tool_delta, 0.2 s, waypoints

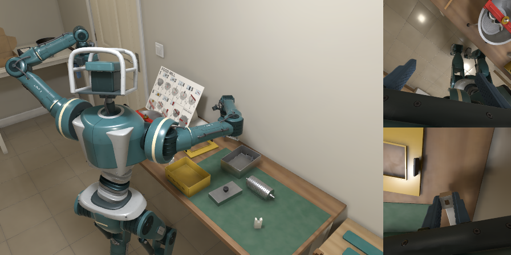R 187 965 1397, 0 100 0, 55 0 84, 21. L -494 603 1351, -1 100 0, 93 1 -37, 110. Base. Camera 1020, 0 55 83, 100 0 0

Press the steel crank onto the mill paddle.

R521487462500500500479 L500500500 B500500500
